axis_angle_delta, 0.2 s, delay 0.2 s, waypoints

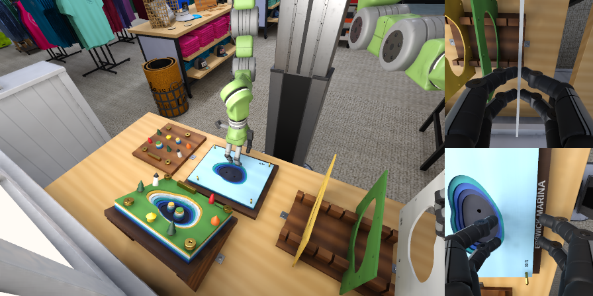R 442 -33 60, 2 1 -100, -100 -6 -2, 55, tips 18 -36 146, 18 35 146, -18 35 146, -18 -35 146. L 579 453 268, 0 0 -100, -1 100 0, 0, tips 18 7 145, 18 -7 146, -18 -7 146, -18 7 146. Base. Camera 873 235 622, -55 -44 -71, -54 83 -10

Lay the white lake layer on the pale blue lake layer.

right position: 0.2 0.3 2.9; rotation: 0.02 -1.00 0.00 13.6; gripper: 5.5; index: 0.0 0.0 0.0; middle: 0.0 0.0 0.0; ring: 0.0 0.1 0.0
left position: 3.0 -0.2 11.9; rotation: -0.18 0.45 -0.88 0.5; thumb: 0.0 -2.0 -1.1; index: 0.0 3.0 -1.8; middle: 0.0 2.9 -1.8; ring: 0.0 -2.9 -1.8
base: 0.0 0.0 0.0
